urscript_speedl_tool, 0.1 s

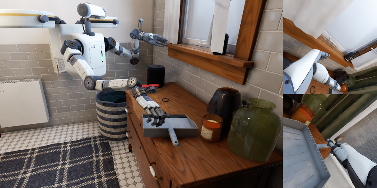R 56 407 641, 6 91 -41, 60 -36 -71, 0, tips 64 96 80, 23 81 105, 5 85 111, -14 78 106, -32 69 92. L 125 88 1228, 40 15 -90, -89 -16 -42, 96, tips 15 12 123, 21 -106 124, 4 -106 125, -13 -107 122, -28 -104 102. Camera 470, 0 37 93, 100 -1 0

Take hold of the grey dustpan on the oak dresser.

speedl(in_tool([0.004, -0.001, 0.015, -0.02, 0.18, 0.08]), a=5) # right
rq_move(255) # right
set_thumb([0.000, 0.000, 0.000]) # right
set_index([0.000, 0.000, 0.000]) # right
set_middle([0.000, 0.000, 0.000]) # right
set_ring([0.000, 0.000, 0.000]) # right
set_little([0.000, 0.000, 0.000]) # right
speedl(in_tool([0.000, 0.000, 0.000, 0.00, 0.00, 0.00]), a=5) # left
rq_move(0) # left
set_thumb([0.000, 0.000, 0.000]) # left
set_index([0.000, 0.000, 0.000]) # left
set_middle([0.000, 0.000, 0.000]) # left
set_ring([0.000, 0.000, 0.000]) # left
set_little([0.000, 0.000, 0.000]) # left
